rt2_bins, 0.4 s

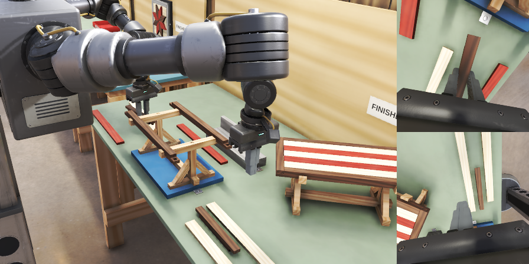R 444 -389 203, 0 0 -100, -100 -3 0, 0. L 429 275 79, 0 0 -100, -98 -18 0, 19. Base. Camera -66 -1016 714, 44 77 -46, 87 -49 1

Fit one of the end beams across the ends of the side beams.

0 128 128 128 128 128 128 255 131 112 179 128 129 185 255 128 128 128
